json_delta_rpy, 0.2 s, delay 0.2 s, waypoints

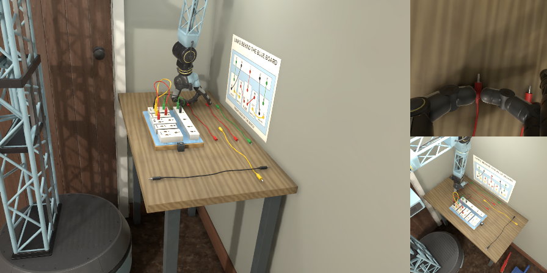R 592 192 13, 16 28 -95, 97 12 20, 5, tips 0 -16 158, 30 102 174, 0 13 161, -30 100 173. Camera 265 -1342 616, 24 86 -44, 97 -23 8

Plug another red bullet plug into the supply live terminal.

{"arm": {"position": {"x": 0.0, "y": -0.6, "z": -0.2}, "rotation": {"roll": 0.0, "pitch": 0.5, "yaw": 0.0}, "grip": 0.09, "thumb": {"thumb_x": 0.0, "thumb_y": -4.6, "thumb_z": 0.0}, "index": {"index_x": 0.0, "index_y": 12.9, "index_z": -8.7}, "middle": {"middle_x": 0.0, "middle_y": 4.7, "middle_z": 0.0}, "ring": {"ring_x": 0.0, "ring_y": 18.3, "ring_z": -11.7}}}
